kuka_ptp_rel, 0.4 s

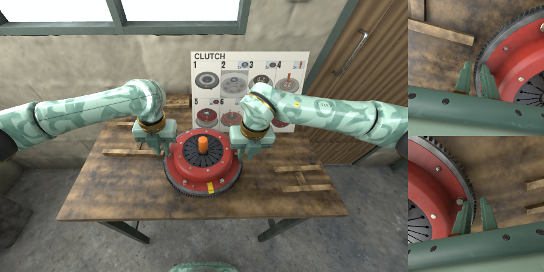R joints 84 35 -86 111 -139 110 39, 437 -128 79, 0 -1 -100, 1 -100 1, 17. L joints 82 35 -82 106 113 -112 -73, 457 133 80, -1 0 -100, -1 -100 0, 17. Torso joints 303. Base. Head 0 50. Camera 157 -1 514, 64 0 -77, 0 -100 0

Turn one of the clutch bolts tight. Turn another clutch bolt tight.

R: PTP_REL {A1 0.64, A2 -1.34, A3 -0.05, A4 -5.19, A5 1.05, A6 -1.02, A7 -3.25}
L: PTP_REL {A1 -0.07, A2 1.49, A3 -1.05, A4 4.97, A5 -0.24, A6 0.25, A7 3.51}
L: GRIP(17.4)
